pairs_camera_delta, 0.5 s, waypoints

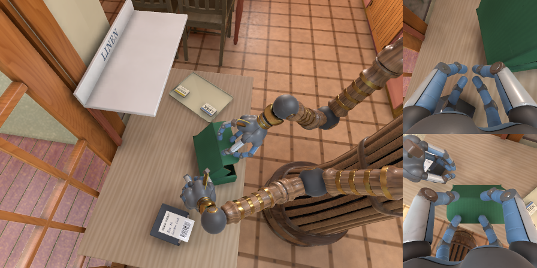R 114 47 916, -58 48 66, 43 -50 75, 74, tips 0 -47 179, 47 0 179, 0 47 179, -47 0 179. L -39 212 965, -28 -21 94, 79 -61 9, 24, tips 0 22 179, 21 0 178, 0 -22 178, -22 0 179. Base. Camera 1079, -3 -48 -88

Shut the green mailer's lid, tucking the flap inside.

R: position x=+0 y=+0 z=+0 thumb thumb_x=+0 thumb_y=+0 thumb_z=+1 index index_x=-1 index_y=+0 index_z=-1 middle middle_x=+0 middle_y=+0 middle_z=+0 ring ring_x=+0 ring_y=+0 ring_z=+0 | L: position x=-31 y=-52 z=+82 rotation rx=-5.8 ry=+10.1 rz=-4.7 grip=+1 index index_x=+0 index_y=+1 index_z=+0 middle middle_x=+0 middle_y=+0 middle_z=+0 ring ring_x=-1 ring_y=+0 ring_z=+0 | base forward=+0 left=+0 turn_left=+0.0
